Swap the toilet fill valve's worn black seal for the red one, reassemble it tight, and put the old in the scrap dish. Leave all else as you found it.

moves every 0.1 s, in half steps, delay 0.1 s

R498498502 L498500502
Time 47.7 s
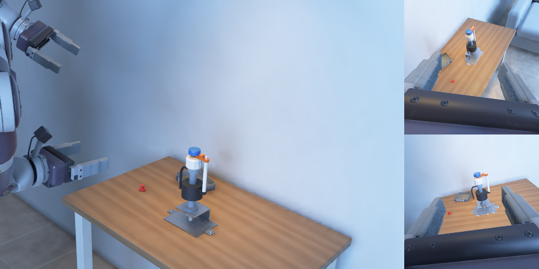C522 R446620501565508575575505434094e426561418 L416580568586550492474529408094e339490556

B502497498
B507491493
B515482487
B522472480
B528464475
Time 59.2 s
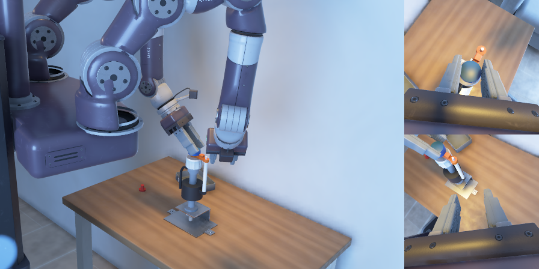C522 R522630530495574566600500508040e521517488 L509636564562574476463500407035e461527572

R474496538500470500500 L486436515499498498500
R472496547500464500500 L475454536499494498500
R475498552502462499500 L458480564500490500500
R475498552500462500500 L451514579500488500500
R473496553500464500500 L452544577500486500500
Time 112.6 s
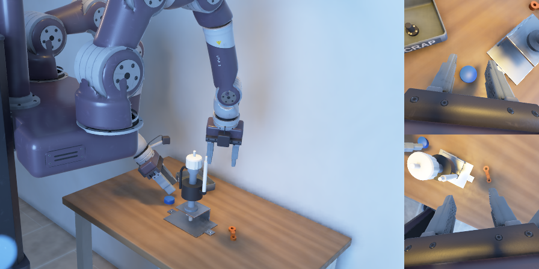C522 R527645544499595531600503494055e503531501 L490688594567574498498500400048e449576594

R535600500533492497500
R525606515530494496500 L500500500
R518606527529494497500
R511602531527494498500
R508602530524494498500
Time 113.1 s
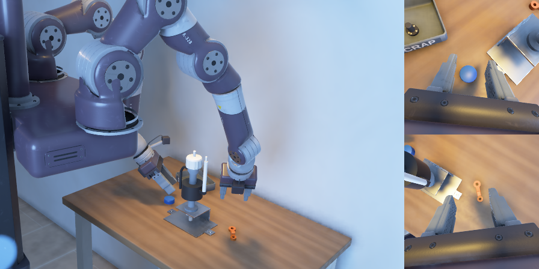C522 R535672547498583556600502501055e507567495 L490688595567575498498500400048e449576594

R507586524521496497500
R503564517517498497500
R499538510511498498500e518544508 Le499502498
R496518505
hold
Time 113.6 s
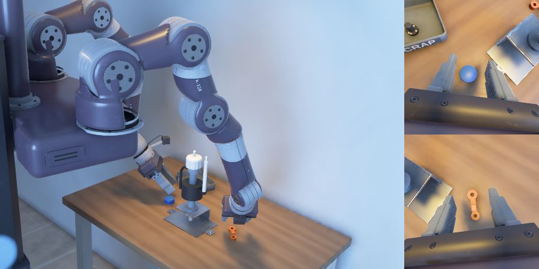C522 R537689552497574567600500504055e510585495 L490688594567575498498500400048e449576594

hold
hold
hold
hold
R496498500
hold
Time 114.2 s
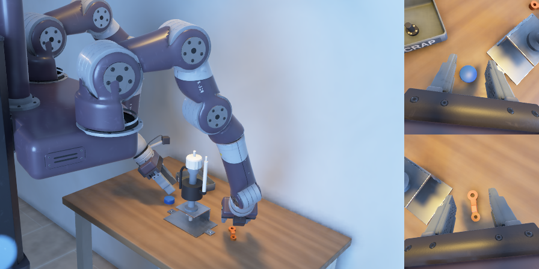C522 R536690552497574567600500504055e510585495 L490688594567575498498500400048e449576594

hold
R497502499500500500485
R498520501
R498538501
R496546500
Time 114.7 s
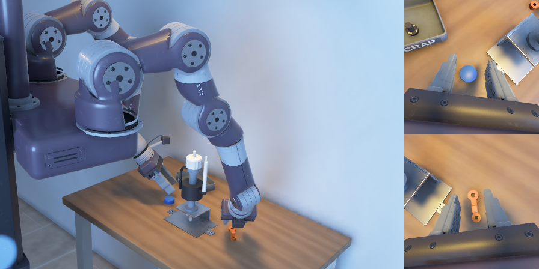C522 R536695552497574567600500504040e510590496 L490688594567575498498500400048e449576594

R496540500500502500500
R497524499
hold
Re507496505 Le499500498
hold
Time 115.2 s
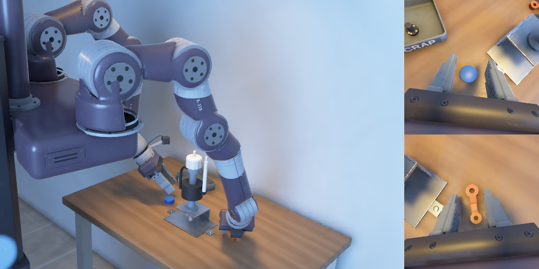C522 R536700552498574567600500503040e510595496 L490688594567574498498500400048e449576593

hold
R499498498500500500460 L500498500500500500510
hold
hold
hold
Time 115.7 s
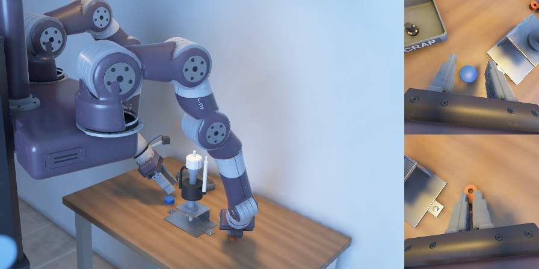C522 R536700552498574567600500503011e510595496 L490688595567575498498500400048e449576593

hold
hold
hold
hold
R497494499 L497500499
R497476499 L497514499
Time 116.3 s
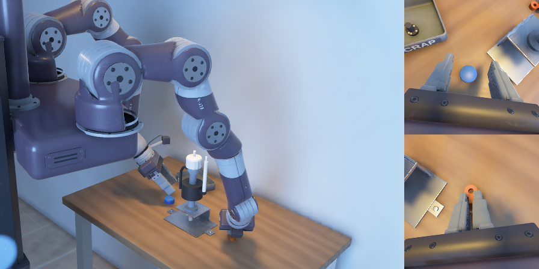C522 R536700552498574567600500503011e510595496 L490689595567575498498500400058e449576593

R497454502500498500500 L499530498
R492430510500488500500 L499536498
R485412518500478500500 L499532498502500499500
R479398524500472500500 L497518499
R475392529501466502500
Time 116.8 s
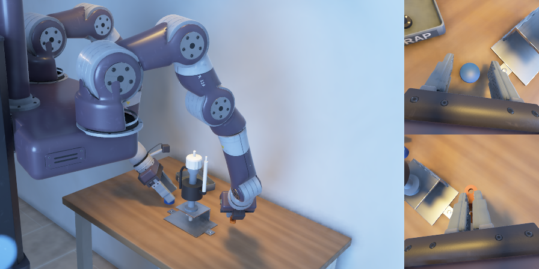C522 R534681556490574566599499515011e512576499 L490697594567574498497500400058e448585592

R473392530499464503500
R474388531499462503500 L499498498
R472388528501462502500
R466390522501460502500
R463396512498460501500
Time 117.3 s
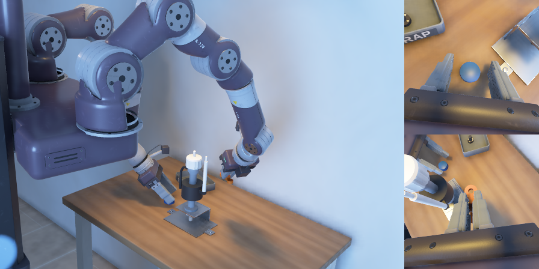C522 R527652564469574560588499547011e513552504 L490697595567574499498500400058e448585592

R459404501498460501500
R454418485498460501500
R450438469499462503500
R452462461501468502500e497460499
R462482462501478502500
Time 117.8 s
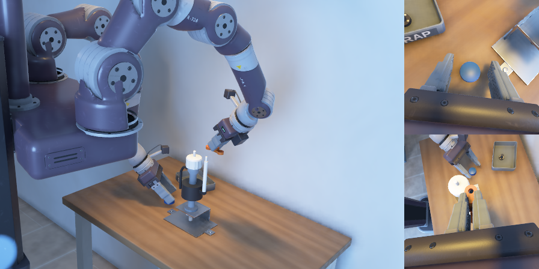C522 R514634558451574546567499574011e510537504 L490696594567574499497500400058e448585592

R480494477
R491500489498496501500
hold
hold
R486498513
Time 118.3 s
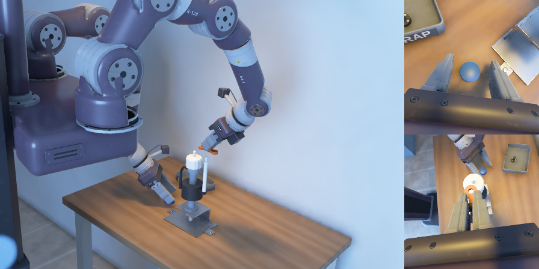C522 R513634557449574544565500576011e510535504 L490697594567574499498500400058e448585592

R473500525
R471508526
R475514521
R486518513
R495520503
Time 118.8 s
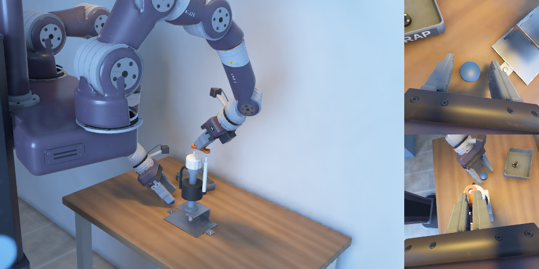C522 R507637562449574543565501576011e507537508 L490697595567574499498500400058e448585592

R501522497
R501522497
R498522497
R497520499
R499510498
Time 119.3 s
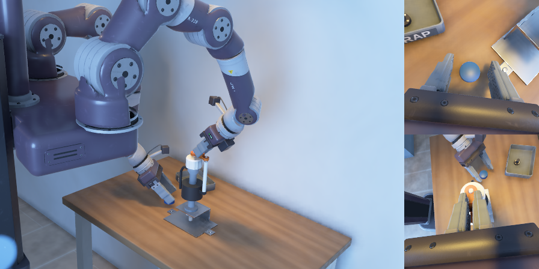C522 R507643562449574544565500576011e508542509 L490697595567574499498500400058e448585592

R499502498
hold
R499502498500500500500
R499502498500500500537 L500498500500500500460
L500498500500500500460
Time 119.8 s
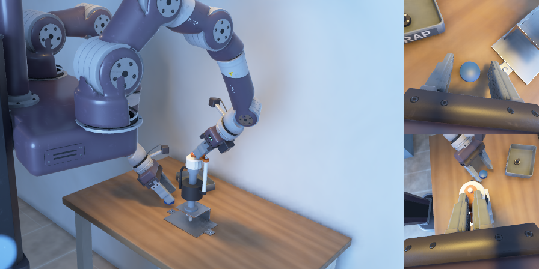C522 R507643562449574544565500576032e508542509 L490697595567574499498500400040e448585592

L499498498500500500460
L499498498500500500490
L499494498500500500490
R498496497 L499478498500500500490
R498494497 L499456498
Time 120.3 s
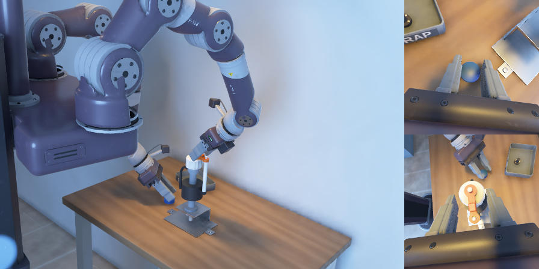C522 R507643562449574544565500576048e508543509 L490695595567574499498500400034e448583592

L500434496500504500500
R499492498 L500416496499508498500
R499474498 L501402490499512498500
R500454496500502500500 L504394484500516500500
R505444481500512500500 L506390475500518500500
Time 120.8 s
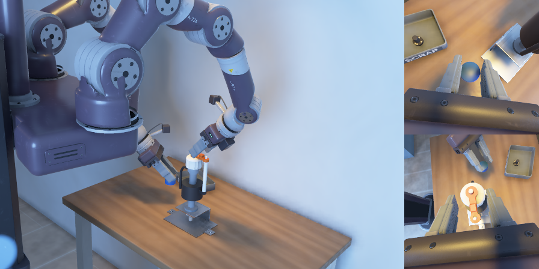C522 R507636562449574545566500575048e507538508 L491670593566574493489501401034e449560594

R514446464500522500500 L508394465497518499500
R519462454500530500500 L513396458497518499500
R524480449500536500500 L516398451499518498500
R524488446500538500500 L519404445500518500500
R526490445500538500500 L519408441498518501500
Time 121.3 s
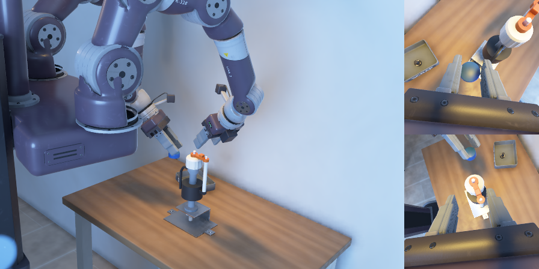C522 R514629549465574558586500551048e504527496 L494643581564575483474501403034e451534587

R526490445500538500500 L519414438497516499500
R524490446500538500500 L519422438497516499500
R525490448500536500500 L515440450499512498500
R525492448499536498500 L509458464499510498500
R524492449497536499500 L505478481
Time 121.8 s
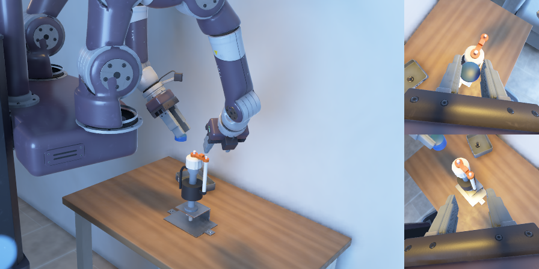C522 R520627536485574566598500522048e501522485 L498628569563574476464501407034e451517575

R523492452498534501500
R517492462500526500500
R512494472500518500500
R504498484500510500500
hold
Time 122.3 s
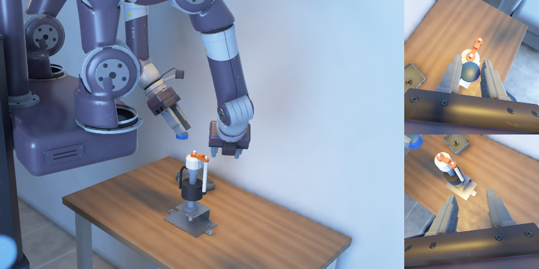C522 R525625527499574567600500500048e498519479 L499627568563574475463500407034e451517575

hold
R498498501
hold
hold
R497496499
hold
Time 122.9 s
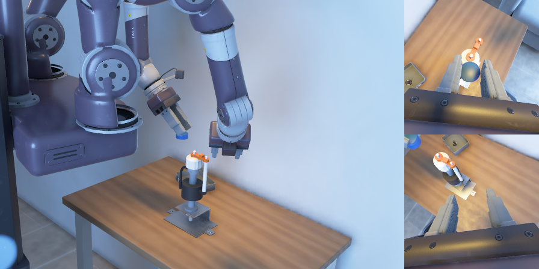C522 R525625527500574567600500500048e498519479 L499627568563574475463500407034e451517575

hold
R500498500
hold
hold
R497498499 L516504491
L532512484
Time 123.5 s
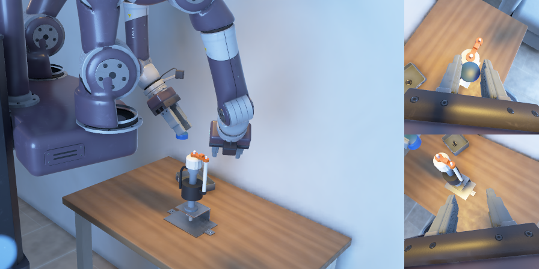C522 R525625528500574567600500500048e498519479 L500627567563574475463500407034e452517574

L542518480
L543520482
L528522488
L510524494
L499524498
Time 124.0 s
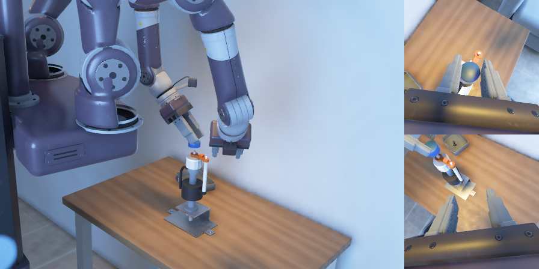C522 R525625527499574567600500500048e498519479 L509633564562574475463500407034e458524571

L496522500
L497520499
L500518500
L500518500
L502524499
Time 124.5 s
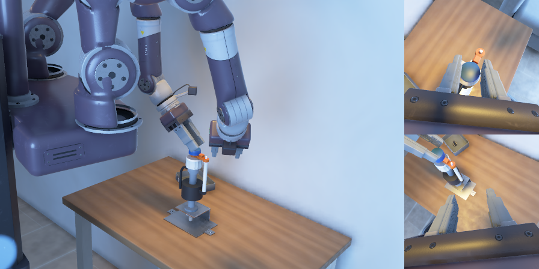C522 R525625527500574567600500500048e498519479 L509637564563573475463500407033e460528572

L502526499
hold
hold
L502516499
L500508500
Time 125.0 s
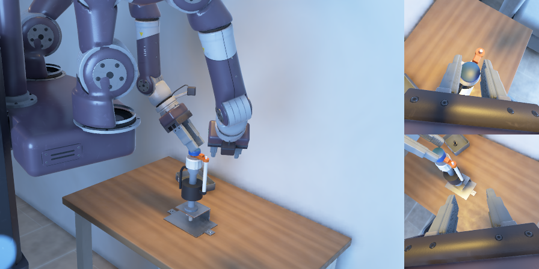C522 R525625527500574567600500500048e498519479 L509637564564573475463501407033e460528572

L499502498
L497496499
L497494499
hold
L497494499500500500500
hold
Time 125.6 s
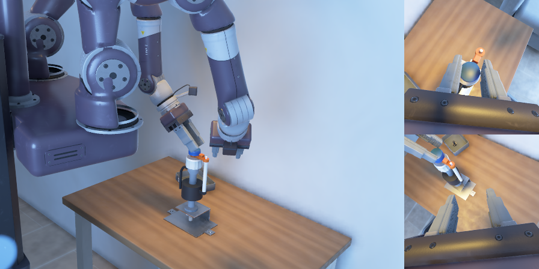C522 R525625528499574567600500500048e498519479 L509637564562574476463500407033e459527571

L497494499500500500525
L497496499
L495502499
hold
L497498499
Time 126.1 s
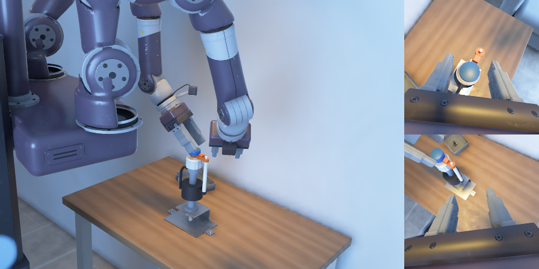C522 R525625527499574567600500500048e498519479 L508637564562574476463500407058e459527571

L497478499
L495456503
L478446518500496500500
L457448537500492500500
L437464555500490500500
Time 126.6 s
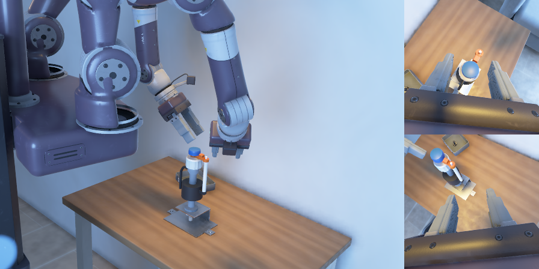C522 R525625527499574567600500501048e498519479 L504627567563574478466500406058e453517572

L426484568500488500500
L421494574500488500500
L421496571498488501500
L424496568498486501500
L430496562500488500500
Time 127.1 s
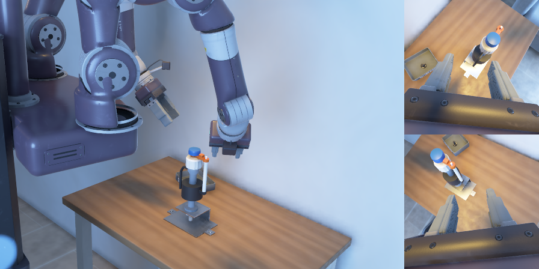C522 R525625528499574567600500501048e498519479 L485624586565574484477500403058e438514585

L443496549501490502500
L458498536501492502500
L479500519
hold
hold
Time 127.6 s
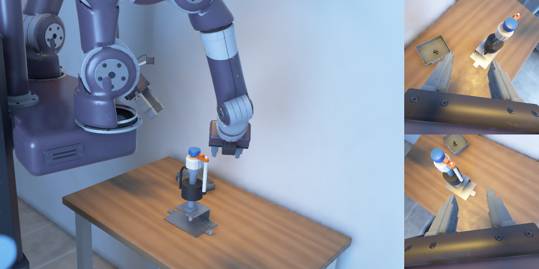C522 R525625528499574567600500500048e498519479 L476624595566574488482500402058e431513590

hold
hold
hold
hold
hold
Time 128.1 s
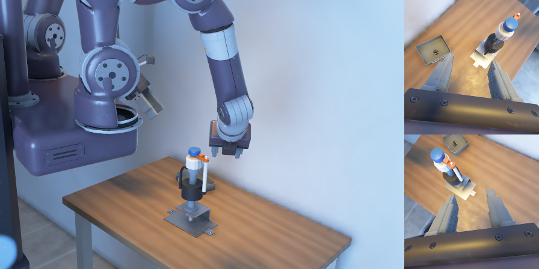C522 R525625528499574567600500500048e498519479 L476624595566575488482500402058e431513590

hold
hold
hold
hold
hold
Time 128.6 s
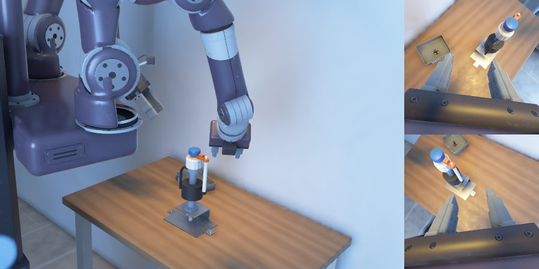C522 R525625528499574567600500500048e498519479 L476624595566575488482500402058e431513590

done
